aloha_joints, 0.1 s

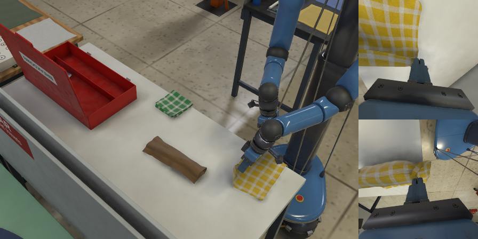R joints -25 1 104 12 -96 -68, 415 -10 117, 4 25 -97, -100 -7 -6, 3. L joints -19 26 68 7 -77 -67, 620 5 118, 25 -21 -95, 97 10 23, 2. Torso joints 827. Base. Camera 1457 400 1305, -52 -46 -72, -68 74 3
[-0.327, 0.455, 1.193, 0.122, -1.341, -1.176, 0.02, -0.428, 0.011, 1.814, 0.216, -1.672, -1.179, 0.03, 0.827, 0.000, 0.000, 0.000]

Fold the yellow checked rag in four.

[-0.290, 0.437, 1.206, 0.152, -1.345, -1.212, 0.01, -0.477, 0.029, 1.782, 0.188, -1.666, -1.146, 0.06, 0.827, 0.000, 0.000, 0.000]
